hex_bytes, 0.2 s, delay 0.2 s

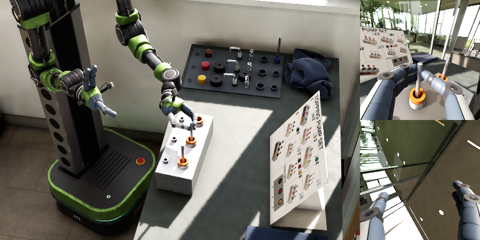R -265 1042 1147, 43 -69 -57, -42 -72 56, 126, tips 0 -75 146, 12 74 147, -12 74 147. L -4 1361 1305, 56 11 -82, -82 0 -57, 4, tips 0 9 144, 12 -12 146, -12 -12 146. Base. Camera 1551, -2 71 70, 100 3 0

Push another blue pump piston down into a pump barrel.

8008008008008008000008008008008008008008008008008357FE7F9800800800FFF80086C84980079B83F80079E832800800800
